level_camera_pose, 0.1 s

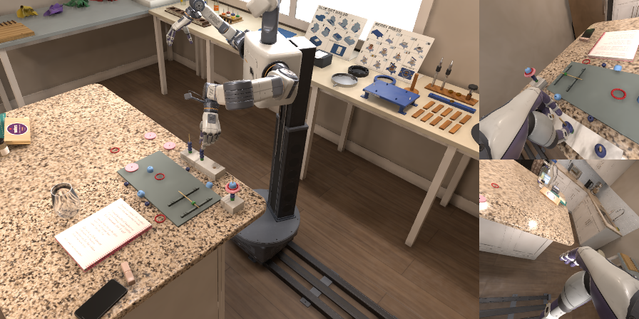R -299 811 2044, 0 100 0, -95 0 -32, 96, tips 15 -12 123, 21 106 124, 4 106 125, -13 107 122, -28 104 102. L -130 953 1305, -26 96 -5, -24 -1 97, 13, tips 15 -27 124, 15 -67 125, 7 -43 73, -10 -40 65, -21 -40 58. Base. Camera 1072, 2 62 79, 100 -3 0
R425703761500600500405500468096t500500500i500500500m500500500r500500500l500500500 L468738576474596495476499597013t500500500i500500500m500500500r500500500l500500500 B500500500

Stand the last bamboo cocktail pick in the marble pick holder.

L467731574474596495476499597013t500499500l500500501
